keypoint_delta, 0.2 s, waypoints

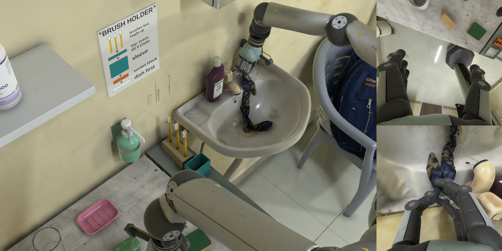R 239 1130 1267, -16 99 -6, -69 -16 -70, 0, tips 0 -6 145, 23 0 145, 0 11 149, -23 -5 145. L -31 921 383, 0 100 0, 53 0 85, 126, tips 0 76 145, 23 -74 147, 0 -74 147, -23 -74 147. Base. Camera 1259, 1 75 66, 100 -1 0

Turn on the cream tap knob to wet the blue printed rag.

R500504503500501501499501501t500509496i500500500m500489496r500501500 L500500500 B500500500
